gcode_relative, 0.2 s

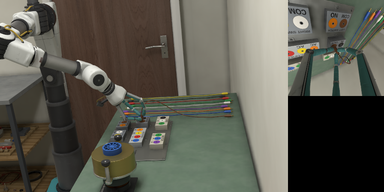R 443 -390 64, 52 40 -75, 37 69 62, 13, tips 0 -16 200, 9 6 198, -10 7 199. Base. Camera 516 -1955 664, -3 95 -31, 99 0 -11

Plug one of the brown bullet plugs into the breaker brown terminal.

G91 G1 X1.4 Y0.6 Z-1.7 A0.0 B0.0 C0.0 S0.0
